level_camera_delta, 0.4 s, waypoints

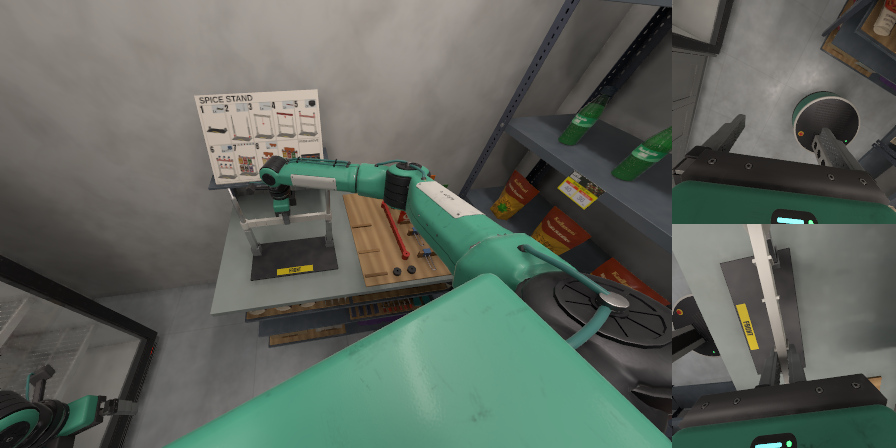R -176 602 548, 0 100 0, -15 0 99, 11. L -518 666 -8, 0 100 0, 90 0 43, 110. Base. Head -26 49. Camera 1653, 0 75 66, 100 0 0

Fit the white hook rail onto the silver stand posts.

R500513500501499500489 L500500500500500500500 B499500500 E501500
